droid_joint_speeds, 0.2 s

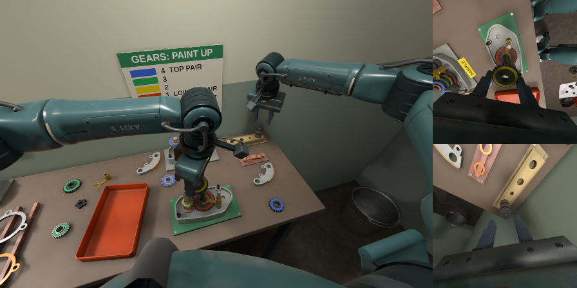R joints 92 45 -100 76 -100 79 -104, 584 -334 108, 17 -16 -97, 68 73 0, 39. L joints 91 5 -92 100 -93 95 -29, 367 -43 129, 7 11 -99, -83 56 0, 52. Torso joints 354. Base. Camera 109 -23 498, 70 -20 -69, -27 -96 0

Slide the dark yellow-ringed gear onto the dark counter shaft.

[0.00, 0.01, 0.00, 0.00, 0.00, 0.00, 0.00, 0.64, -0.06, -0.18, -0.06, -0.11, -0.05, -0.03, 0.13, 0.61, 0.000, 0.000, 0.000, 0.00]
